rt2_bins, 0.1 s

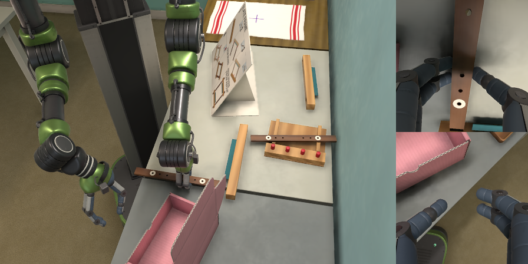R 516 -184 132, 50 0 -87, 30 -94 17, 38, tips 0 -28 145, 12 27 146, -12 27 146. L 419 64 28, 0 -2 -100, -84 55 -1, 21, tips 0 20 145, 12 -18 147, -12 -18 147. Base. Camera 1054 -60 1008, -63 17 -76, 34 94 -6

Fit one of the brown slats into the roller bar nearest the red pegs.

0 128 128 128 128 128 128 177 128 128 128 128 128 128 128 128 128 129 129 127 128 128 128 243 128 128 128 128 128 128 128 128 128 128 128 128
